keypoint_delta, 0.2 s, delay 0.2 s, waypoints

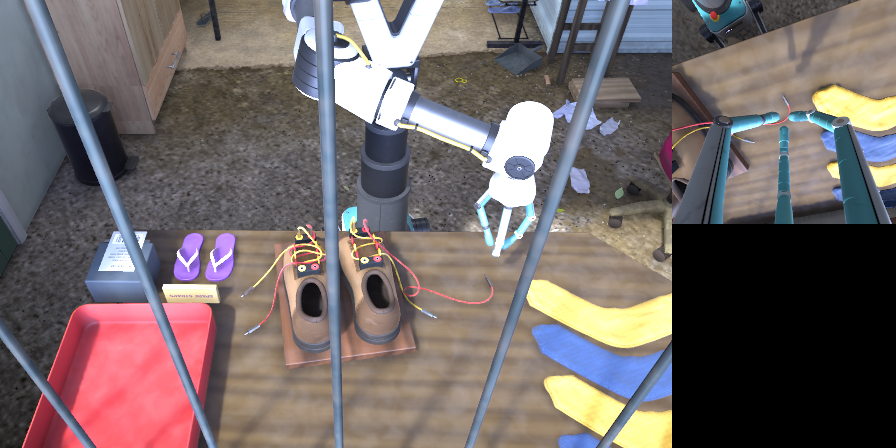R 310 907 803, 0 100 0, 67 0 -74, 17, tips 0 -15 200, 13 8 199, -12 7 200. Base. Camera 1835, -1 72 69, 100 2 0

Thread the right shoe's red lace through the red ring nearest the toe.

R500583500497499504504499497t500500500i500500500m500500500 B500500500
